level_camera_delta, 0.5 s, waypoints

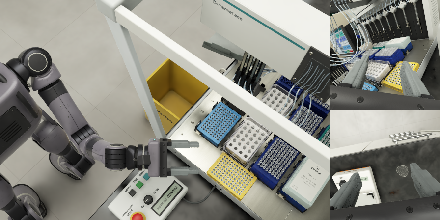R -485 889 -130, 0 100 0, 65 0 76, 94. L 72 916 299, 100 2 0, -1 54 -84, 61. Camera 1041, -1 90 43, 100 1 0

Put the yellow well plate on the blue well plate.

R500500500 L538526501469496531482
